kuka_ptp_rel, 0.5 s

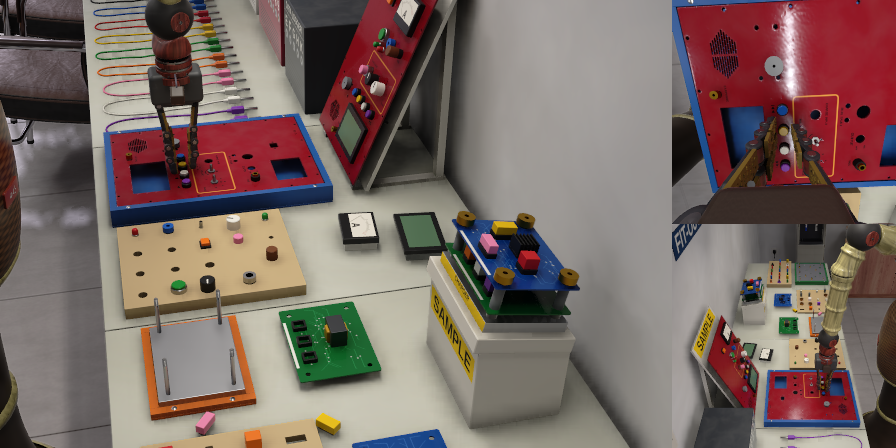R joints -37 51 8 114 -1 6 -68, 418 290 878, 0 0 -100, 97 26 0, 22. Torso joints 414. Base. Camera 736 -1279 1744, -2 84 -54, 100 3 1

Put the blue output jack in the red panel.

PTP_REL {A1 1.63, A2 -2.74, A3 0.26, A4 2.29, A5 0.12, A6 0.20, A7 -1.74}
